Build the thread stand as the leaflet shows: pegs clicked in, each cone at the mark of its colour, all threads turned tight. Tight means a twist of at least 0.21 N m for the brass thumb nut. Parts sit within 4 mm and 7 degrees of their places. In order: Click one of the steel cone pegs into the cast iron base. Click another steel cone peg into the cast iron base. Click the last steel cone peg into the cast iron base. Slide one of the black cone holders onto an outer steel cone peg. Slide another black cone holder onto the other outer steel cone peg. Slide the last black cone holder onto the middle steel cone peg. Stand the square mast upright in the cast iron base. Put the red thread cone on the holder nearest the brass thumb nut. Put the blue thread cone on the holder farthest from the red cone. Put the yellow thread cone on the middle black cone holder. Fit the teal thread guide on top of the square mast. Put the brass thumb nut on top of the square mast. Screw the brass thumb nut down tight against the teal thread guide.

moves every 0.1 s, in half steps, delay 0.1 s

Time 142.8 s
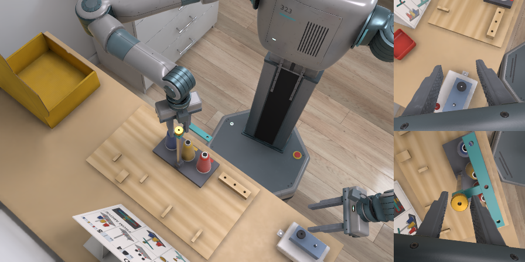C562 R486775393498600498594502535037e427708454 L587784325443582509515500599058e704708347

R500498502498586498500
R500498502498618496500
R500498504496628496500e502506500
R500498502496632496500
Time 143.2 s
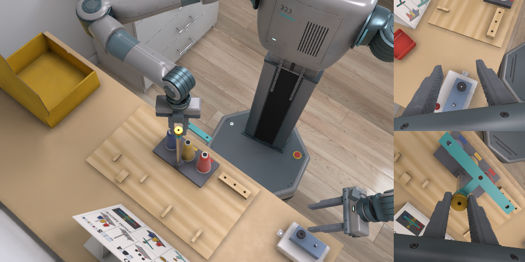C562 R486775393498600498599501487028e427709454 L587784325443582509515500599058e704708347

R502498502498632498500
R502498502498632496500
R500498502498632496500
R500498502496632496500
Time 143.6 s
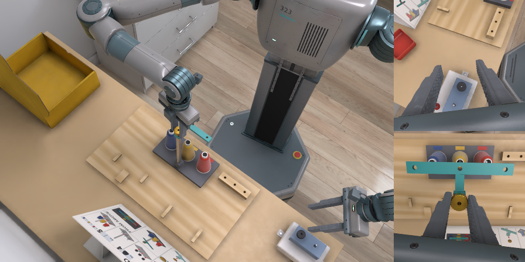C562 R486775393498600498561500421028e427711454 L587784325443582509515500599058e704709347

R500498502496632498500e500510502
R500498502496632498500
R500498502496632498500
R500498502496632498500
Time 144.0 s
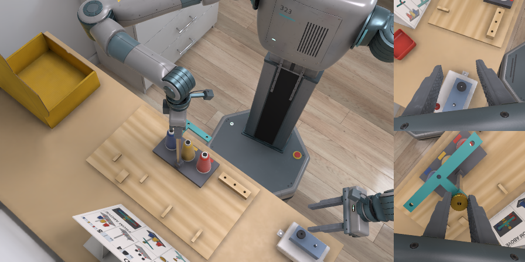C562 R486775393498600499478498402028e428713454 L587784325443582508515500599058e704708347

R500498502496630498500e502510500
R500498502496630498500
R500498502496632498500
R500498502496632498500
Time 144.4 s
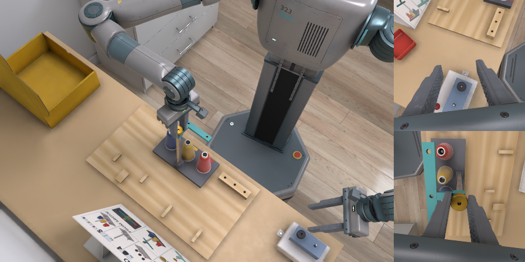C562 R486775393499600499422498438028e428715454 L587784325443582508515500599058e704708347

R500498502496632498500
R500498502498632498500e502508498
R500498504498632498500
R500498504498632498500
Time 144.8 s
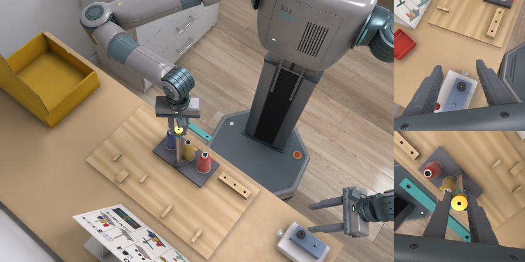C562 R486775393499600499401499511028e428717455 L587784325443582509515500599058e704708347

R500498504498632498500
R500498502498632498500
R500498502500632498500
R500498502500630498500e504510496
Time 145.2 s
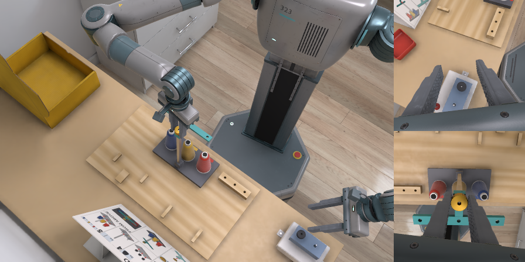C562 R486775393499600498438501578028e429719455 L587784325443582509515500599058e704708347

R500498504500630498500
R500498504500632498500
R500498504500626498500
R500498504500588500500
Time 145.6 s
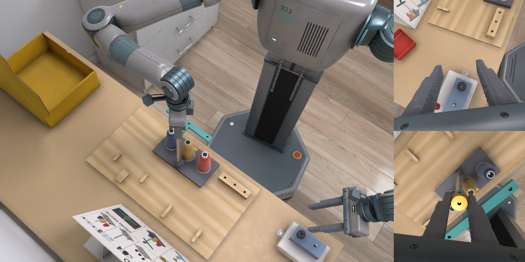C562 R486775393499600498510502599028e429721455 L587784325443582508515500599058e704708347

R500498504500546500500
hold
hold
hold
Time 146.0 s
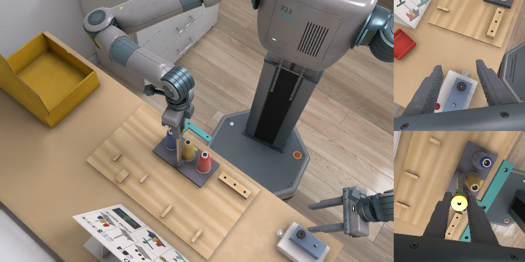C562 R486775393499600498539502592028e430723455 L587784325443582509515500599058e704708347

R500498502502454500511
R500498502502410502500e498486494
R500498502502374502500
R500498502500366504500
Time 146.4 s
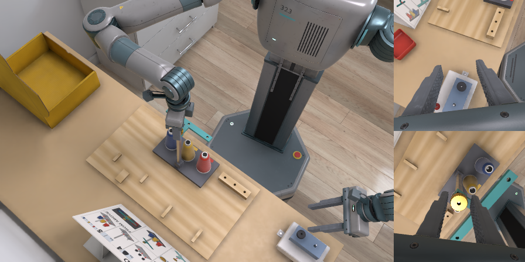C562 R486775393499600499509501600039e429722455 L587784325443582508515500599058e704708347

R500498504500364502500
R500498504500364502500
R500498502502364502500e496482498
R500498502500366504500
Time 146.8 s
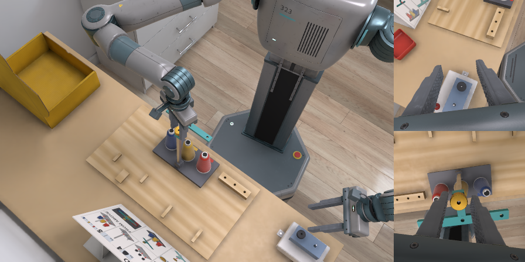C562 R486775393499600498434501576039e429720455 L587784325443582509515500599058e704708347

R500498502500366504500
R500498502500364502500
R500498502502364502500
R500500502502364502500
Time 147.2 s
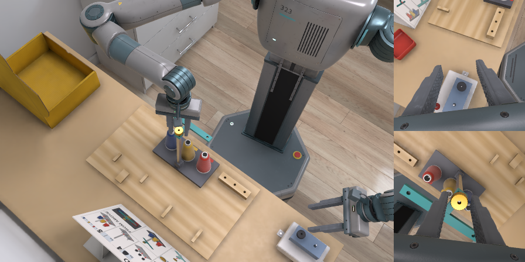C562 R486775393499600498400499495039e428717455 L587784325443582509515500599058e704708347

R500500504502364502500e498484498
R500500504502364502500
R500498504500364502500
R502498502500364502500
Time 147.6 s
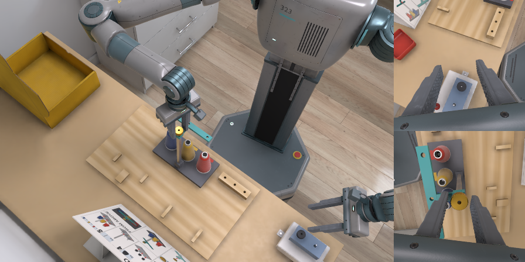C562 R486775393499600498427498431039e428715455 L587784325443582509515500599058e704708347

R500498502500364502500
R500498502502364502500
R500498502502364502500e500484494
R500498502502364502500
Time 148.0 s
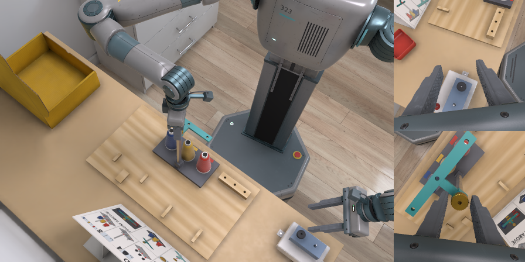C562 R486775393499600498499498400039e428714455 L587784325443582509515500599058e704708347

R500498502500364502500
R500498504500364502500
R500498504500364504500
R500498504500364504500e500488496
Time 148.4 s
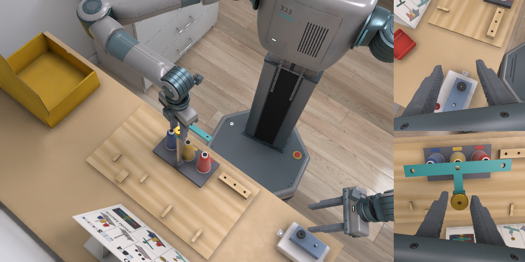C562 R487775393500600498572499430039e427711455 L587784325443582509515500599058e704709347

R500498502502364504500
R500498502502372502500
R500500502502410502500
R500500504500452500500
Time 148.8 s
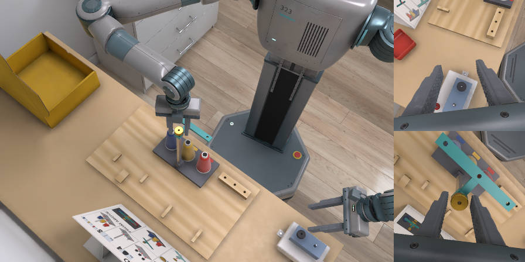C562 R487775393499600499600501501039e427709454 L587784325443582508515500599058e704709347

hold
R500498504
hold
R500498502500508500461
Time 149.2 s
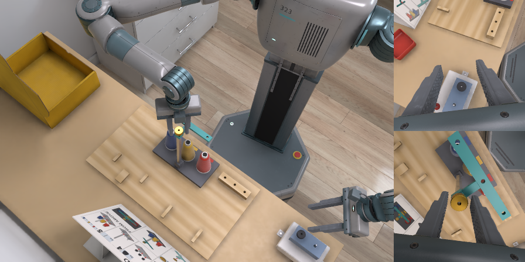C562 R487775393500600498599501514039e427709454 L587784325443582508515500599058e704709347

R500498502500546500500
R500498502500588500500e502500494
R500498502500622498500
R500498502498634498500
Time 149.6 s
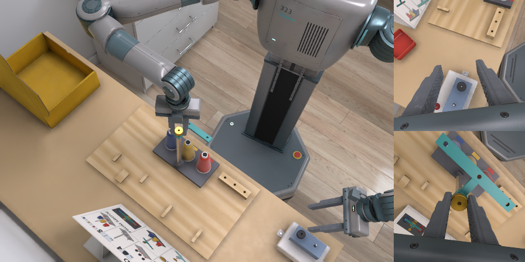C562 R487775393499600499599500483028e427710454 L587784325443582509515500599058e704709347

R500498504498636498500
R500498504500636498500
R500498504500636498500
R500498502500636498500e502508496
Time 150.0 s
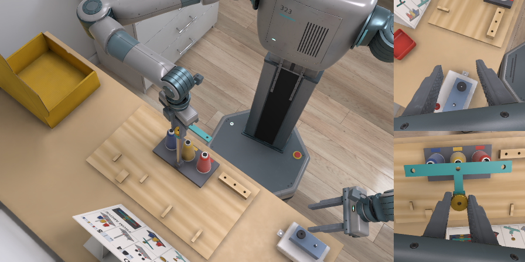C562 R487775393500600498556499417028e427711455 L587784325443582509515500599058e704708347

R500498502500636498500
R500498502500636498500
R500498504500636498500
R500498504500636498500
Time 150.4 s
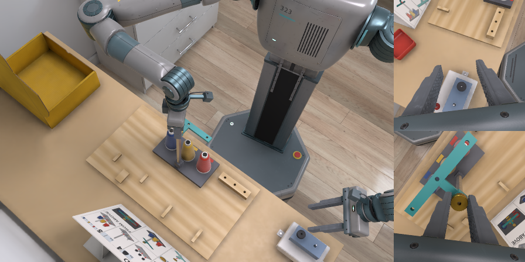C562 R487775393500600498479498402028e427713455 L587784325443582509515500599058e704709347

R500498504500636498500e502510498
R500498504500636498500
R500498504500636498500
R500498504500638498500
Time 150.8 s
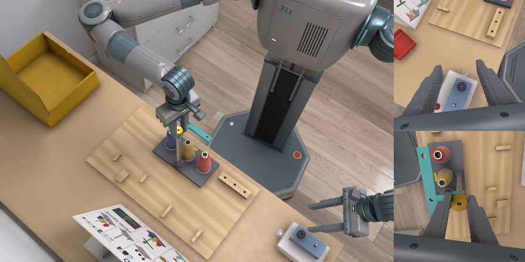C562 R486775393499600498415498447028e428715455 L587784325443582508515500599058e704708347

R500498504500638496500e502510500
R500498504500636496500
R500498504498636496500
R502498504498636498500
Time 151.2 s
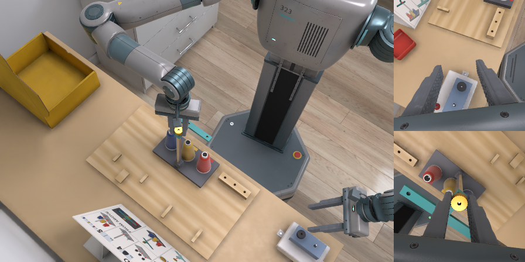C562 R486775393499600498403500525028e428717455 L587784325443582509515500599058e704708347

R502498502498636498500e504514496
R502498502498636498500
R500498502498636496500
R500498502498636496500e502508500
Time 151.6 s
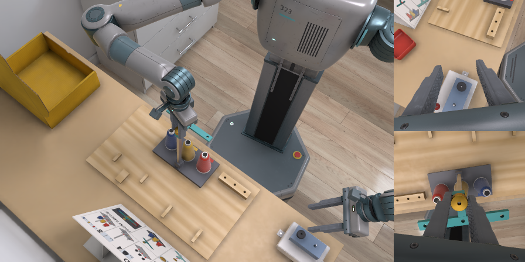C562 R486775393499600498452501587028e429719454 L587784325443582509515500599058e704708347

R500498502498636498500
R500498502498630498500
R500498502498592498500
hold
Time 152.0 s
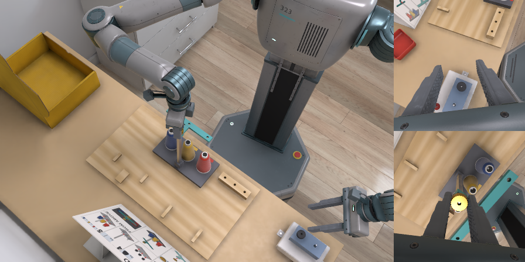C562 R486775393499600498528502596028e429721455 L587784325443582509515500599058e704709347

R500498502500514500500
hold
hold
R500498504500456500511
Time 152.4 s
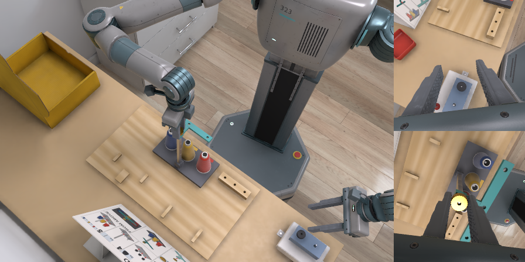C562 R486775393499600498539502592028e429722454 L587784325443582508515500599058e704709347

R500498504500412502500
R500498504500376502500
R500500502500366502500e498484498
R500500502502364502500
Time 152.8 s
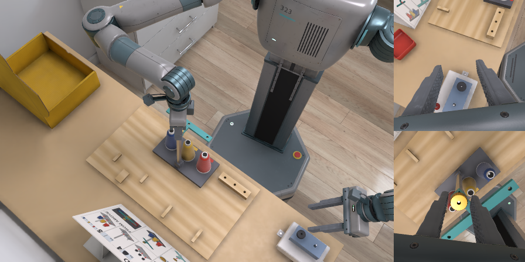C562 R486775393499600498491502600039e429721455 L587784325443582508515500599058e704709347

R500498502502364502500
R500498504502364502500
R500498504500364502500
R500498504500364502500e498486500
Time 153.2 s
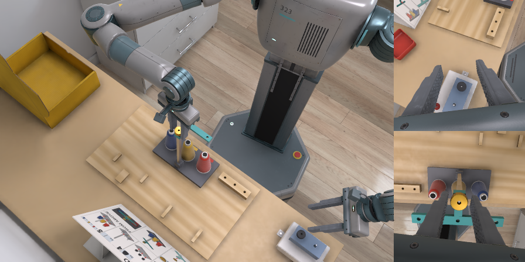C562 R487775393499600499421500562039e429719454 L587784325443582509515500599058e704709347

R500498504500364502500
R500498502502364502500
R500500502502364502500
R500500502502364502500
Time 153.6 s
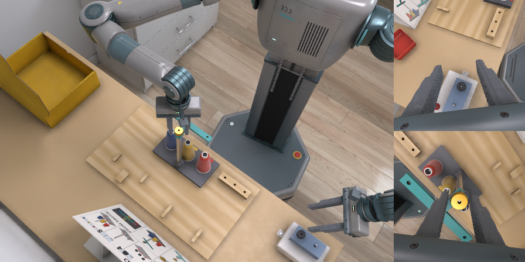C562 R486775393499600499401499486039e428716455 L587784325443582508515500599058e704708347

R500498502500364502500e498484498
R500498504500364502500
R500498504500364502500
R500498504502364502500
